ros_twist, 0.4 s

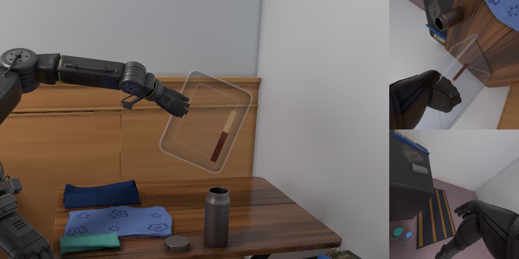R 406 65 697, 0 0 -100, 100 0 0, 81, tips 13 -10 103, 18 89 104, 3 90 105, -11 90 102, -24 88 86. L 351 770 879, -4 96 -27, -89 9 45, 0, tips 15 -36 103, 17 -46 104, 4 -43 106, -11 -41 102, -23 -42 92. Camera 877 -448 1098, -36 91 -21, 93 37 5

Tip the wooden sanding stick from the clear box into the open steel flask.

right_twist: {linear: {x: 0.000, y: 0.000, z: 0.000}, angular: {x: 0.00, y: 0.00, z: 0.00}}
right_gripper: {position: 0.081}
right_thumb: {thumb_x: 0.000, thumb_y: 0.000, thumb_z: 0.000}
right_index: {index_x: 0.000, index_y: 0.000, index_z: 0.000}
right_middle: {middle_x: 0.000, middle_y: 0.000, middle_z: 0.000}
right_ring: {ring_x: 0.000, ring_y: 0.000, ring_z: 0.000}
right_little: {little_x: 0.000, little_y: 0.000, little_z: 0.000}
left_twist: {linear: {x: 0.020, y: 0.001, z: 0.009}, angular: {x: 0.06, y: -0.04, z: -0.10}}
left_gripper: {position: 0.000}
left_thumb: {thumb_x: 0.000, thumb_y: 0.000, thumb_z: 0.000}
left_index: {index_x: 0.000, index_y: 0.000, index_z: 0.000}
left_middle: {middle_x: 0.000, middle_y: 0.000, middle_z: 0.000}
left_ring: {ring_x: 0.000, ring_y: 0.000, ring_z: 0.000}
left_little: {little_x: 0.000, little_y: 0.000, little_z: 0.000}
